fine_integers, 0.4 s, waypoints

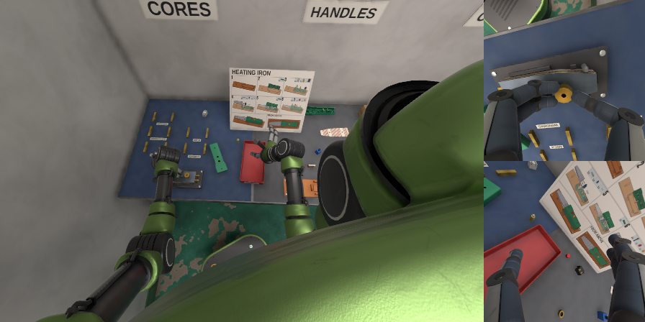R 481 -350 151, 78 -25 -58, 20 -77 60, 126, tips 0 -75 146, 12 74 147, -12 74 147. L 575 78 47, -4 -4 -100, 73 68 -6, 16, tips 0 18 129, 12 -15 130, -12 -16 130. Base. Head -28 63. Camera 89 -31 945, 39 -21 -89, -48 -88 0
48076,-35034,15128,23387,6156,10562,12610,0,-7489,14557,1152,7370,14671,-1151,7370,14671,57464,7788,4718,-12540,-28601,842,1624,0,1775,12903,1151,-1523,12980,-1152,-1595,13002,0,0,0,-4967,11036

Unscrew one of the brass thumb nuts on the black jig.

48043,-35059,15140,23386,6155,10568,12610,0,-7483,14560,1151,7361,14675,-1152,7361,14675,57517,7823,4828,3456,-31233,738,124,0,1095,12525,1151,-1216,12802,-1151,-1311,12899,-19,-7,-3,-4965,11036
